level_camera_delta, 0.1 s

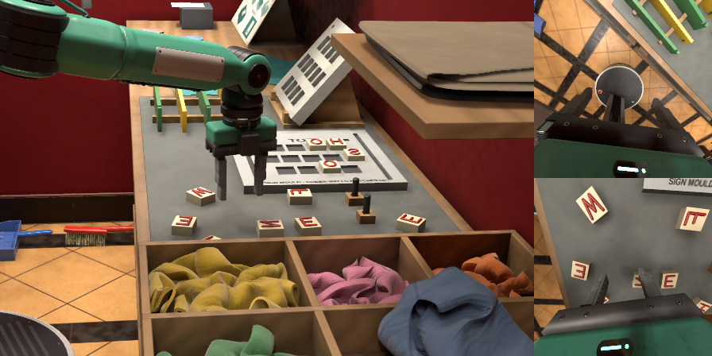R -23 560 1368, 1 100 0, 93 -1 37, 56. L -417 352 1939, 0 100 0, 64 0 -77, 110. Base. Camera 636, 1 37 93, 100 -4 0

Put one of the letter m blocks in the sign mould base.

R478499443499467500500 L500500500
